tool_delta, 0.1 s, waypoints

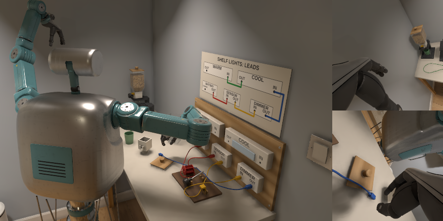R 10 617 1185, -14 91 40, -94 0 -33, 13, tips 16 27 124, 15 67 125, 6 44 74. L -642 121 1495, 0 100 0, -21 0 -98, 96, tips 15 12 123, 21 -106 124, 4 -106 125. Base. Camera 706, 0 34 94, 100 0 0

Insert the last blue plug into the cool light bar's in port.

R463509544492499482499t500500500i500500500m500499500 L499500500500500500500 B500500500
